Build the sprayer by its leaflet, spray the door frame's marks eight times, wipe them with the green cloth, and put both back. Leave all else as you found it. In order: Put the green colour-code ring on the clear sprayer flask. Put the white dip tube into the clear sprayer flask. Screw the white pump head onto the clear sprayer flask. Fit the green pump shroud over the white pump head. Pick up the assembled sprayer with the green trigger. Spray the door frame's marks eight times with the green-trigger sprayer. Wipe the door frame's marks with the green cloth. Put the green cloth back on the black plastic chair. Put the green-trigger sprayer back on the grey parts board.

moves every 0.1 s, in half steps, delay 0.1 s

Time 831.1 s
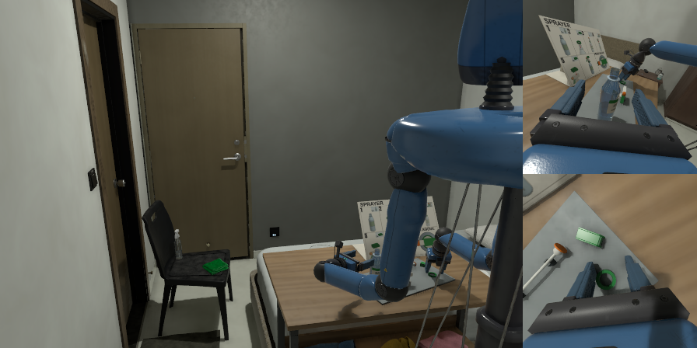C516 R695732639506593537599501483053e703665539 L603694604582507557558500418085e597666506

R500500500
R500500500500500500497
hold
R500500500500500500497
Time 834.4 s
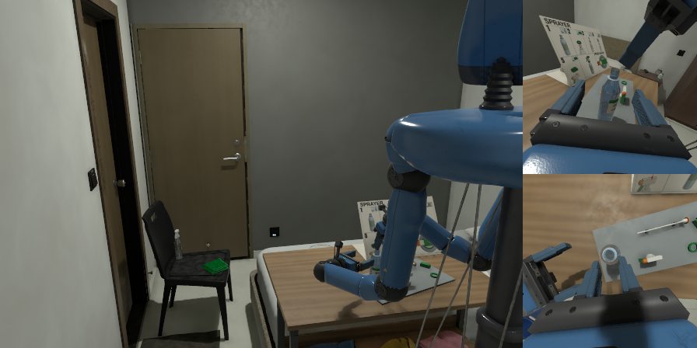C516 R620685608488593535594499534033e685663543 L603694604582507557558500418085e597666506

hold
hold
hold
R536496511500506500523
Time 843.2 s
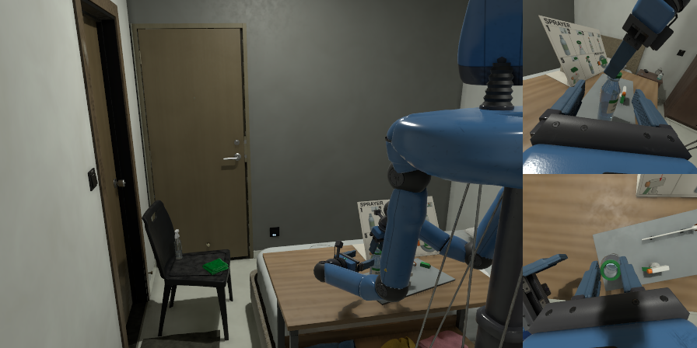C516 R618693614486593535593500537036e685662545 L603694604582507557558500418085e597666506

R502506499
hold
hold
R500498500500500500514
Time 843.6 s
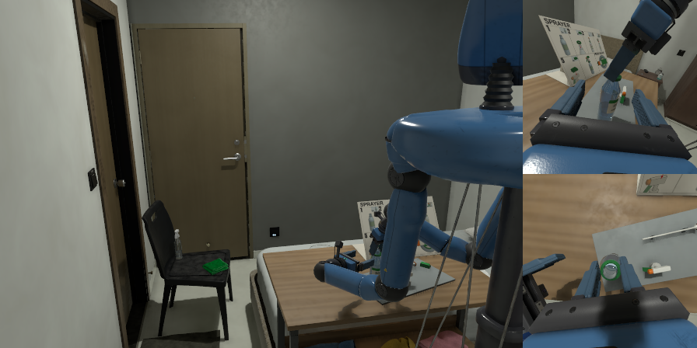C516 R618694614486593535593500537036e685662545 L603694604582507557558500418085e597666506

R500498500500500500506
hold
hold
R499496498 L502500499
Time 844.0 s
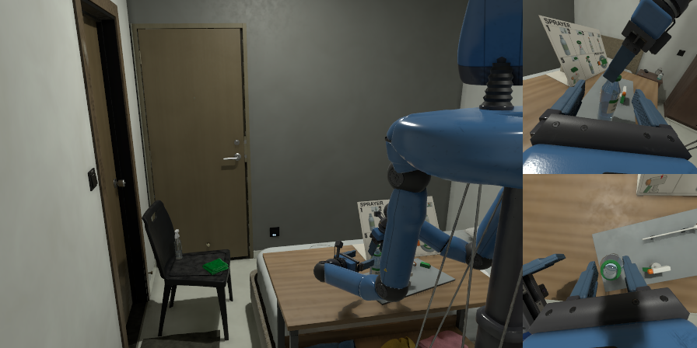C516 R618694614486593535593500537043e685662545 L603694604582507557558500418085e597666506

R500480497 L506500498500502500500
R503464498 L510498497499504498500
R508452501498502501500 L512498499499504498500
R519450509495508504500 L509498498
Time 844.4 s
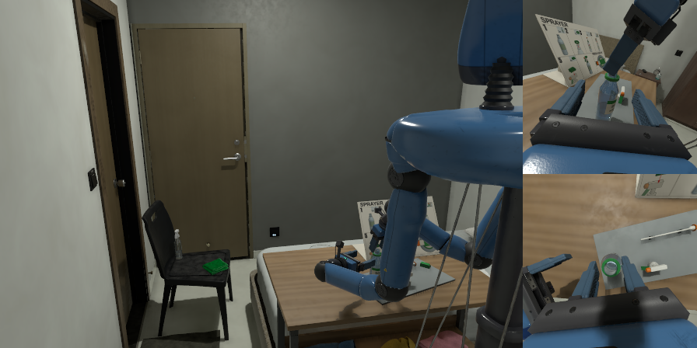C516 R619688614486593535593500537042e684662545 L604694603583507556556499417085e597666506

R550464530487524510500 L504500499500502500500
R578480552479540515500
R591488562476550518500
R595492564476552515500
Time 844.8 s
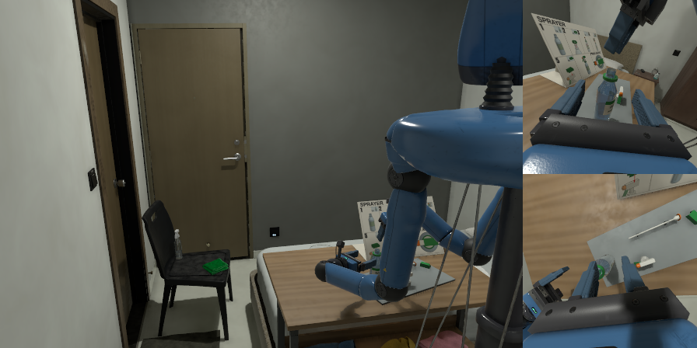C516 R631681622484595527598512515042e686661550 L605694603583507555555499416085e597666506

R592504561475550513500
R586518559475550513500
R579538553476552511500
R574556550476552508500
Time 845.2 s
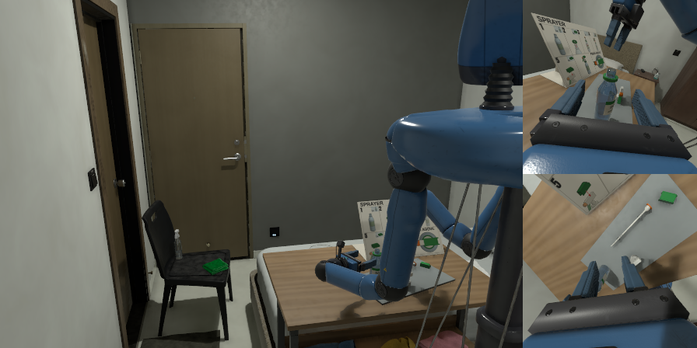C516 R651684635482597515594522473042e690660558 L605694603583507555555499416085e597666506

R570572545476552508500
R568580545475552506500
R566586543475552503500
R564584542477552502500
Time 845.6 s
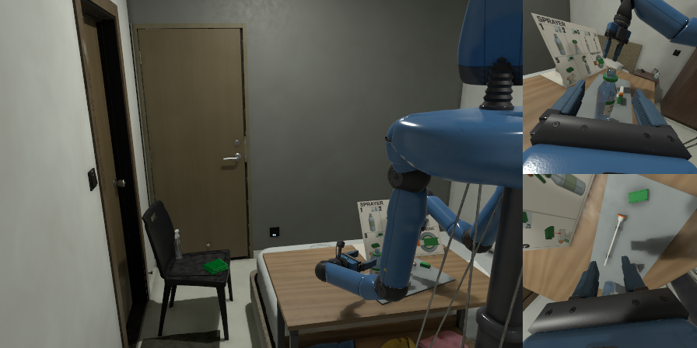C516 R666700645480598503574517435042e695658565 L605694603583507555555499417085e597666506

R562580541476550501500
R559574539477544499500
R543556528483534497500
R527534517490522497500
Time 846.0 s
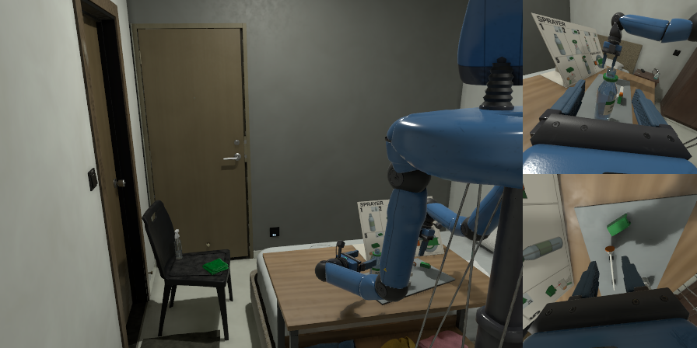C516 R678716653479597493549505413042e699651577 L605694603583507555555499417085e597666506

R512514509
R504504502500504500500
R500500500
hold
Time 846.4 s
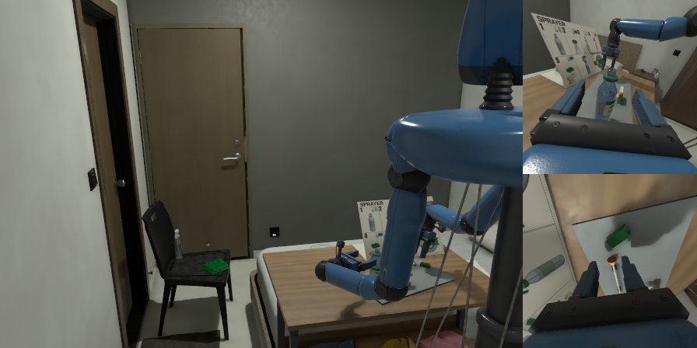C516 R682721655478597491539500408042e701648582 L605694603583507555555499416085e597666506

hold
hold
R498516497502498499500
R494530495
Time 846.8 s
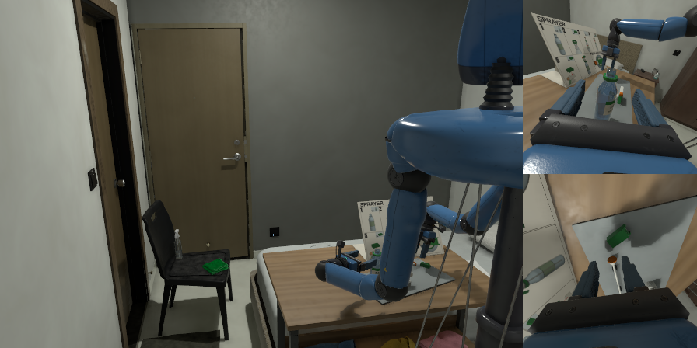C516 R682721655478597491539500408042e701648582 L605694603583507555555499416085e597666506

R492540493499498498500
R492542493499498498500
R494532495
R496518498
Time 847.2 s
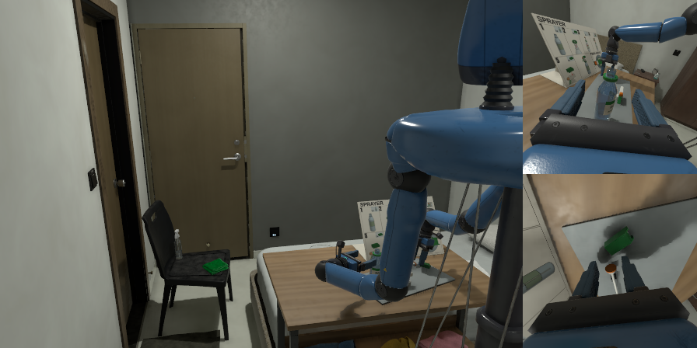C516 R680730654480597491541500409042e700647584 L605694603583507555555499417085e597666506

R497508500
hold
hold
hold
R500500500500500500497
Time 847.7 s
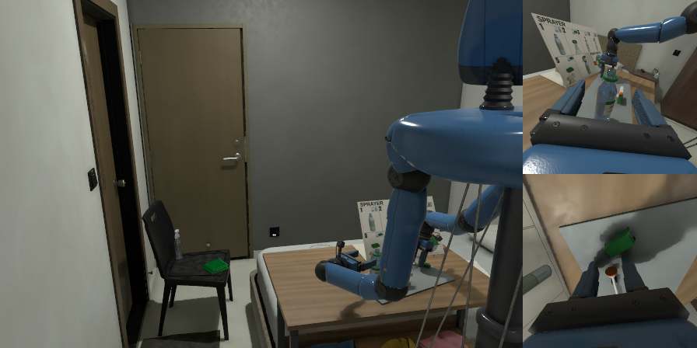C516 R680732654480598491541500409042e699646584 L605694603583507555555499416085e597666506

hold
hold
hold
hold
R502498499500500500497
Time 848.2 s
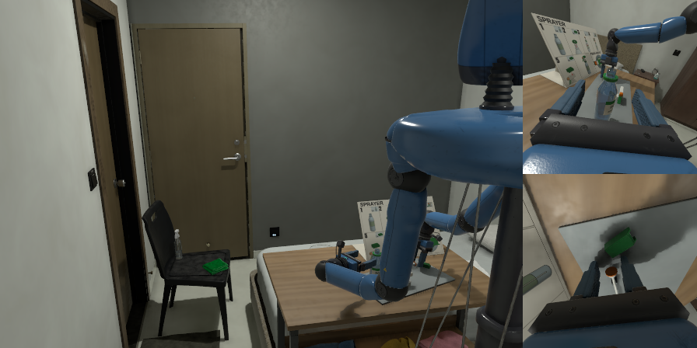C516 R680732654480597491541500409039e699646585 L605694603583507555555499416085e597666506

hold
R500500500500500500497
hold
R499500498500500500497
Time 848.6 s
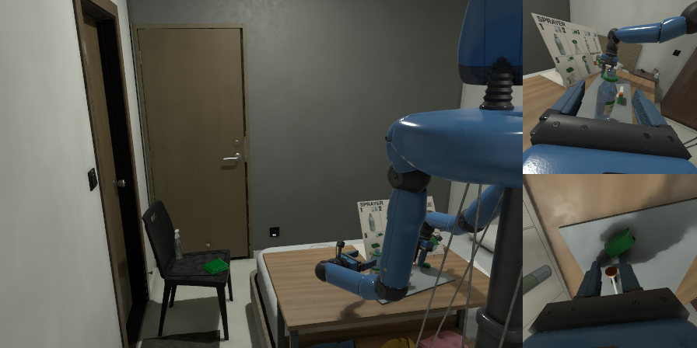C516 R680732654480597491541500409033e699646584 L605694603583507555555499416085e597666506

hold
R500500500500500500497
hold
R500498500500500500497
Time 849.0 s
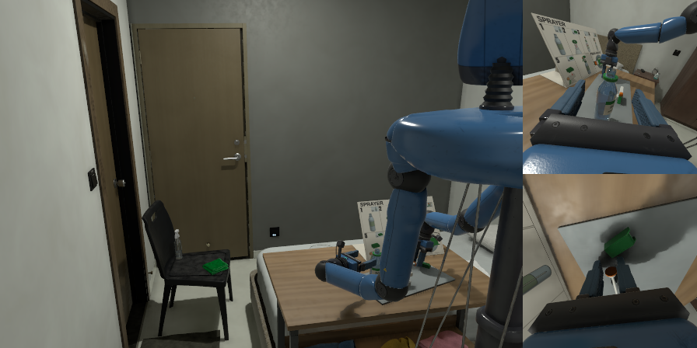C516 R680732654480597491541500409027e699646584 L605694603583507555555499416085e597666506

hold
R500500500500500500497
hold
R500498500500500500497
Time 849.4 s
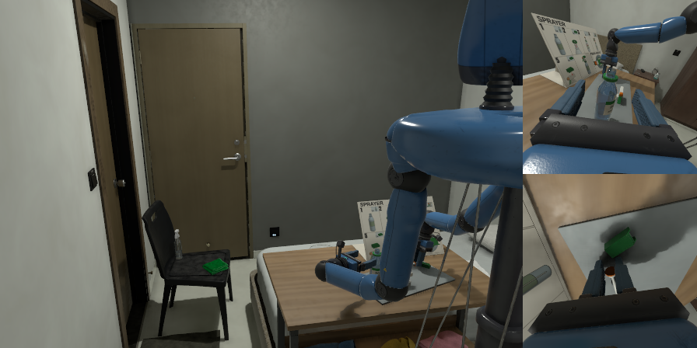C516 R680732654480597491541500409022e699646585 L605694603583507555555499416085e597666506

hold
hold
R502498499
R502480499
R499460498503498500500
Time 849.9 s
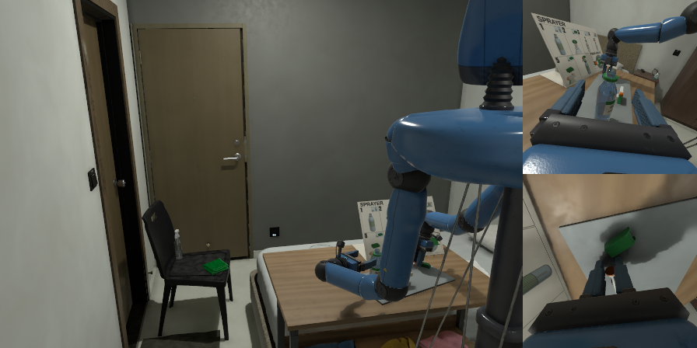C516 R680731654480597491541500409021e699646584 L605694603583507555555499416085e597666506

R487444492512490503500
R475432486520480507500
R465422479529474509500
R458414474537468510500
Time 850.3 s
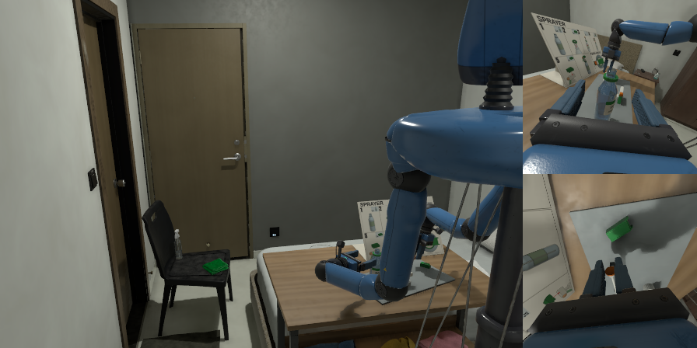C516 R677720652478597498547509412020e699653575 L605694603583507555555499416085e597666506

R453408470543464511500
R447400469546460508500
R445396469551460505500
R446394468553462501500
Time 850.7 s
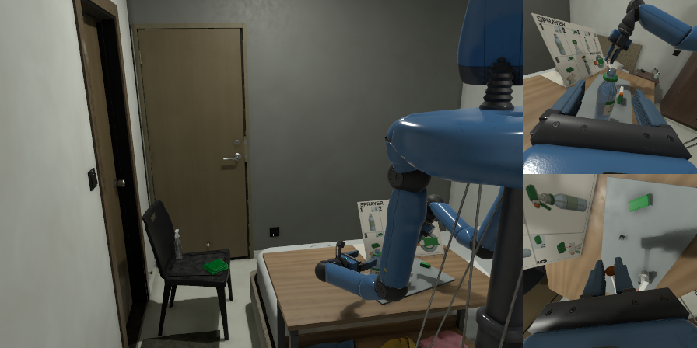C516 R667700646469593521567537435020e699661557 L605694603583507555555499416085e597666506

R445392466555462497500
R444392464555464494500
R444392464556466491500
R444392464556468488500
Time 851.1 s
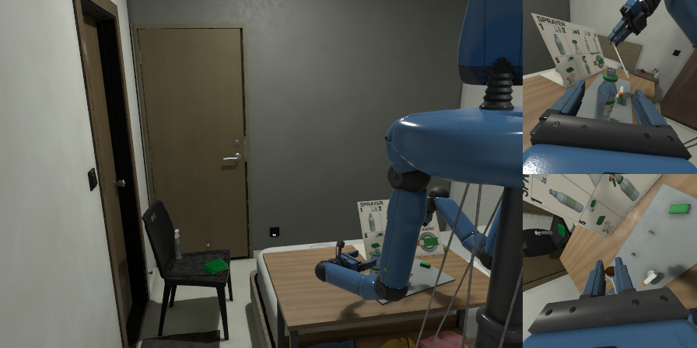C516 R656676639462580547581553475020e700665543 L605694603583507555555499416085e597666507

R444392464559470486500
R444392464560474483500
R440398460559478479500
R433418453559480476500
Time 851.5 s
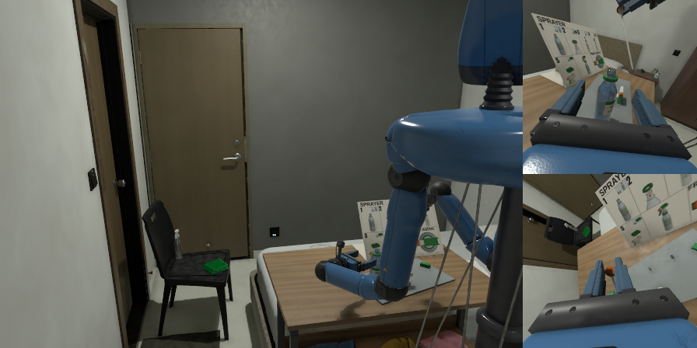C516 R645656632458562566587548511020e701666535 L605694603583507555555499416085e597666506

R425444446559484476500
R417474442557488476500
R421494444548490477500
R441500457535494484500
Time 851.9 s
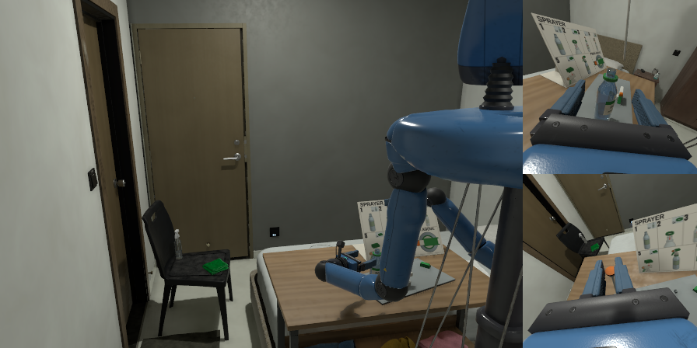C516 R628640620458534584591515539020e703666529 L605694603583507555555499416085e597666506

R463502473521496492500
R483502487509498496500
R496502498
hold
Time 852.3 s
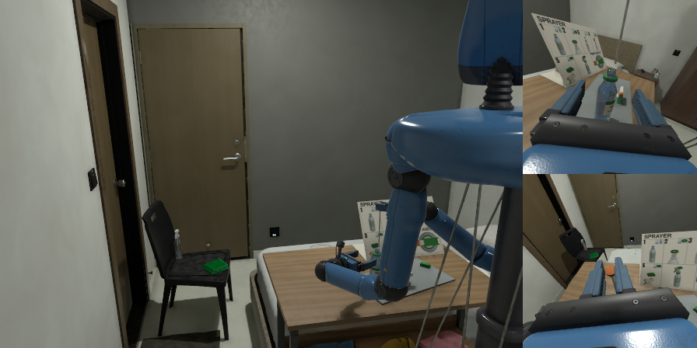C516 R619640613458522588590499543020e705666528 L605694603583507555555499416085e597666506

hold
hold
R500504497502500503500
R500510497502500506500
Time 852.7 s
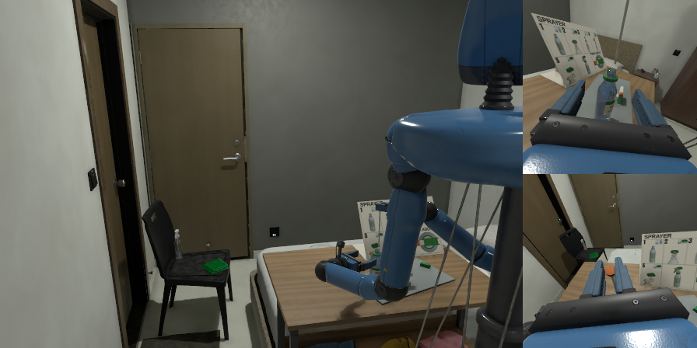C516 R618641613458522588590500543020e705666528 L605694603583507555555499416085e597666506

R502520499
R500532500501500502500
R500550500
R500568500
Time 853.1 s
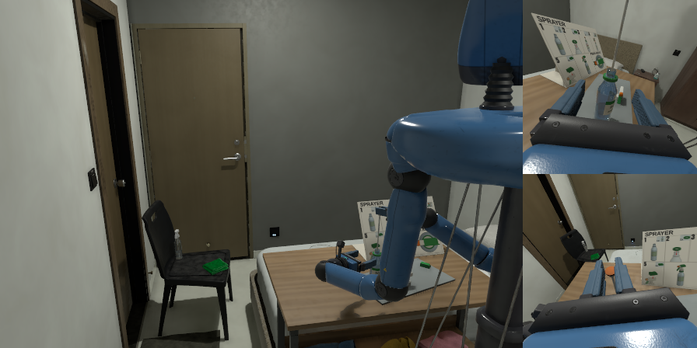C516 R618647613457520588590501543020e708666526 L605694603583507555555499416085e597666506

R500580500
R500586500
R502588499
R502586499
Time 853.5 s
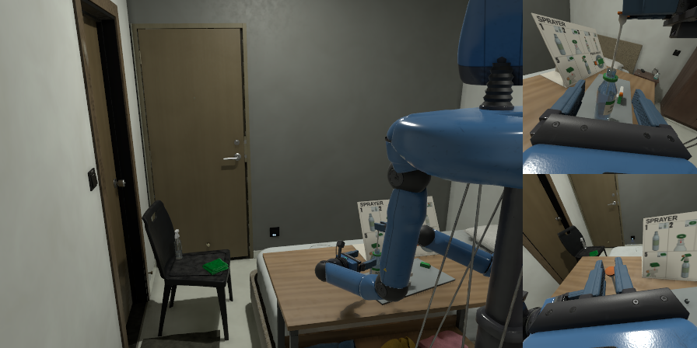C516 R619665613457519588590501543020e713666524 L605694603583507555555499416085e597666506

R499582498
R499576498
R502556499
R502536499
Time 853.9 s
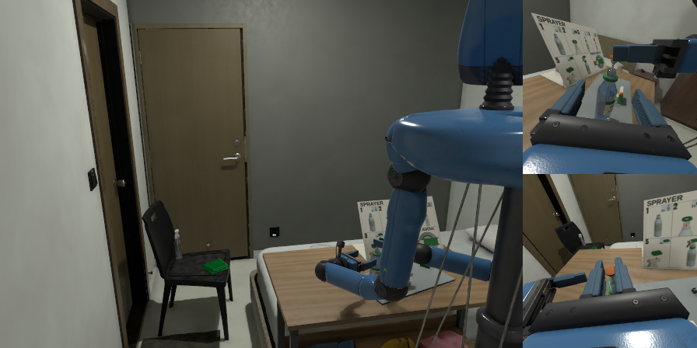C516 R618680613457519588590501543020e714665523 L605694603583507555555499416085e597666506

R500518500
hold
hold
hold
hold
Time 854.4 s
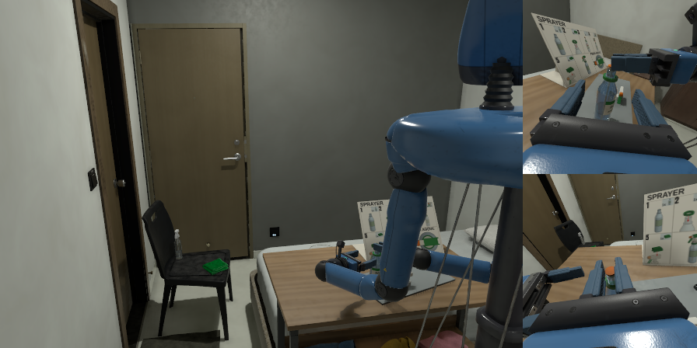C516 R619685613457519588590501543020e714665523 L605694603583507555555499416085e597666506

R500500500500500500520
hold
hold
hold
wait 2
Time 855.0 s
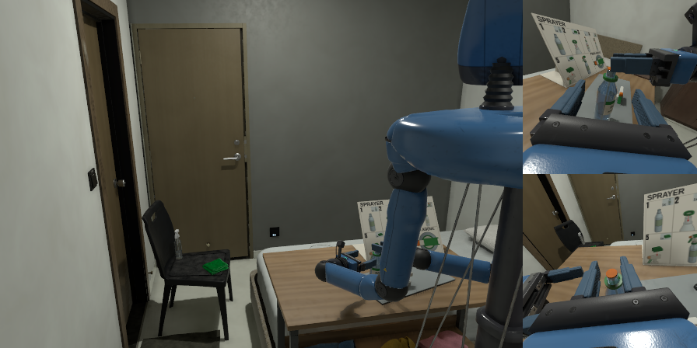C516 R619685613457520588590501543041e714665523 L605694603583507555555499416085e597666506

R504492489
R514480472
R521478465493502508500
R523484471479506523500 L502498499
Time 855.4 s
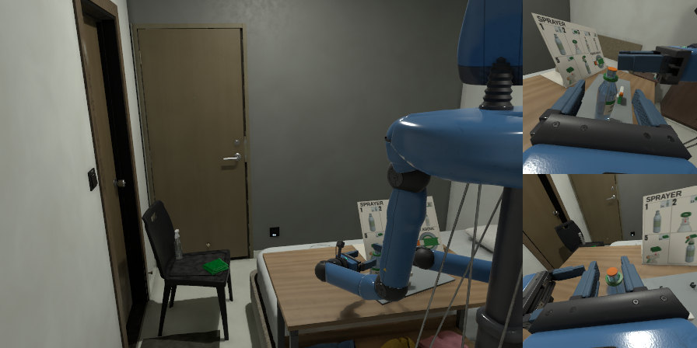C516 R620683609457520588590502543040e716665522 L605694603583507555555499416085e597666506

R524498485463514540500
R522512499449522555500
R520522507442528563500
R519524509442532563500
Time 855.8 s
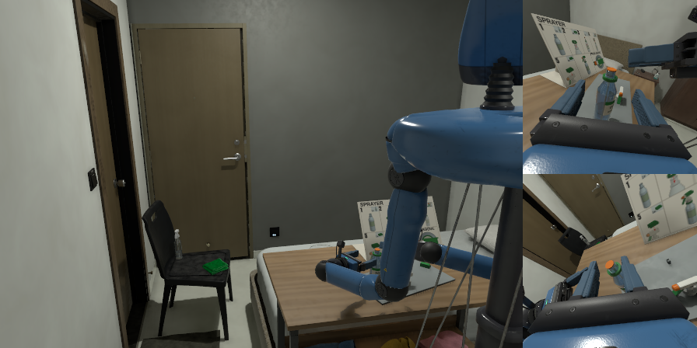C516 R625683607459533585586544524041e721664520 L605694603583507555555499416085e597666506

R519522509441536561500
R520522507442540560500
R522522506443544557500
R522524506444548556500
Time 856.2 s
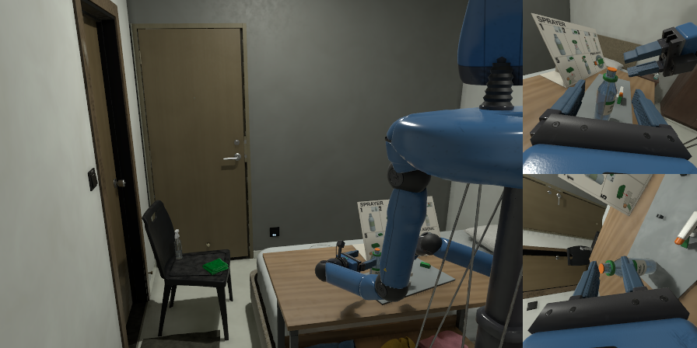C516 R629688608462548579561577482041e719664519 L605694603583507555555499416085e597666506

R520522507445552553500
R520522507445554550500
R520522507448558548500
R522522506449562545500
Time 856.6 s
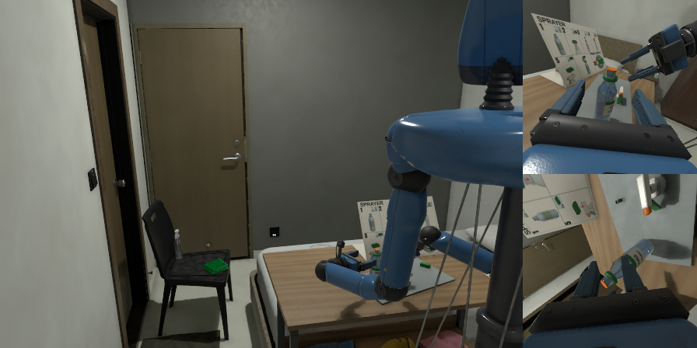C516 R634693610467565569510575434040e715665520 L605694603583507555555499416085e597666506

R522522506450566544500
R522522506451568541500
R522520506453570537500
R522520506455572533500
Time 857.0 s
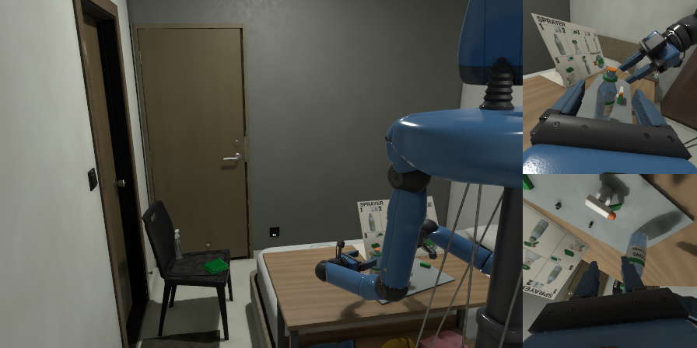C516 R639699611474580554445534423041e710666523 L605694603583507555555499416085e597666506

R521520505455576530500
R521520505457578526500
R522520506461580524500
R522520506461582521500
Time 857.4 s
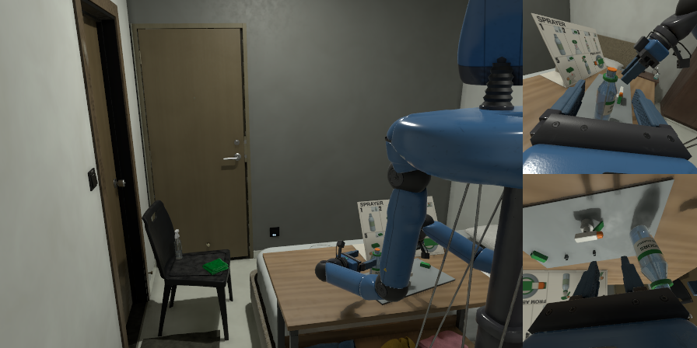C516 R644703612482591538407497463040e705666528 L605694603583507555555499417085e597666506

R522520503463584517500
R522518503464586512500
R521518505466586508500
R522518506469588505500
